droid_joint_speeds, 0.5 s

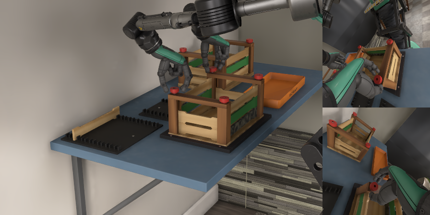R joints 73 11 -84 60 56 -116 150, 518 -128 159, -1 0 -100, -25 -97 0, 36, tips 15 21 124, 24 72 125, 6 73 126, -10 40 66, -21 39 59. L joints 77 18 -88 40 117 -94 -117, 518 123 159, 0 -2 -100, 72 69 -1, 36, tips 15 -21 124, 24 -72 126, 6 -72 125, -10 -40 66, -21 -40 59. Torso joints 354. Base. Camera -284 1435 667, 51 -79 -35, -84 -54 -3

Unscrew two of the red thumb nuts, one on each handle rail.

[0.00, 0.01, -0.01, 0.02, -0.01, 0.01, -0.03, 0.79, 0.000, 0.019, -0.004, -0.002, -0.013, -0.002, 0.000, -0.014, -0.004, 0.000, 0.000, 0.000, 0.000, 0.000, 0.000, 0.00, 0.01, 0.01, 0.01, 0.00, 0.01, 0.03, 0.93, 0.000, -0.025, 0.002, -0.002, 0.020, 0.000, 0.000, 0.015, 0.000, 0.000, 0.000, 0.000, 0.000, 0.000, 0.000, 0.000, 0.000, 0.000, 0.000]
